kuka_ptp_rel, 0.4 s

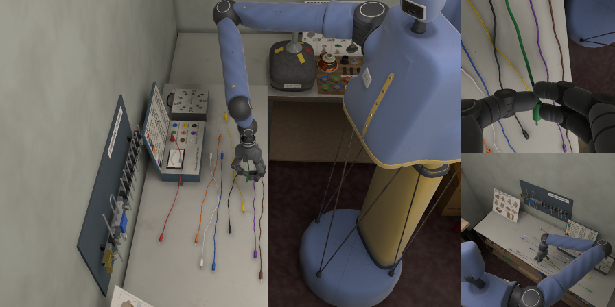R joints 81 38 -108 122 -64 -17 23, 564 -89 913, 0 16 -99, -84 54 9, 0, tips 0 -13 159, 15 4 160, -15 12 160. Torso joints 867. Base. Camera 898 1048 2503, -14 -62 -77, -97 24 -2

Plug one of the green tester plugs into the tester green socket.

PTP_REL {A1 -0.75, A2 5.72, A3 6.20, A4 2.43, A5 7.20, A6 4.33, A7 18.04}
SET_thumb({thumb_x 0.0, thumb_y 7.8, thumb_z -6.7})
SET_index({index_x 0.0, index_y -6.5, index_z -5.1})
SET_middle({middle_x 0.0, middle_y -6.9, middle_z -5.0})
SET_torso({t1 -1.0})
